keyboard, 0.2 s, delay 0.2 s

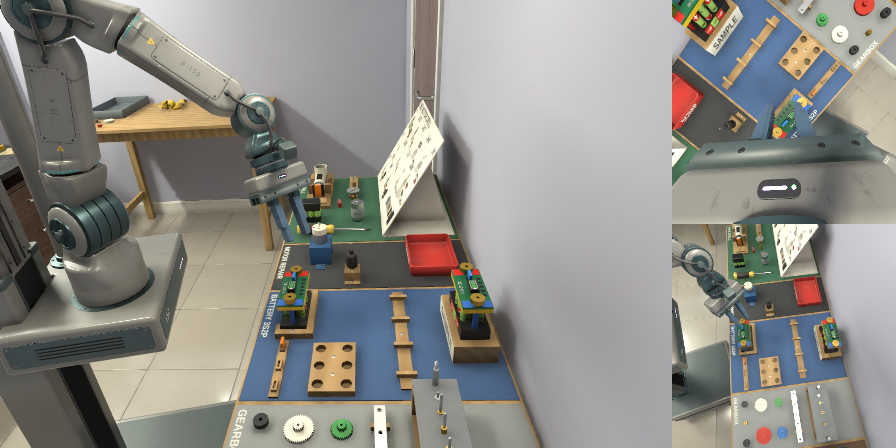R -101 412 739, 28 91 -31, -75 0 -66, 28. Base. Camera 623, -3 48 88, 100 6 0

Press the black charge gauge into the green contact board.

esc
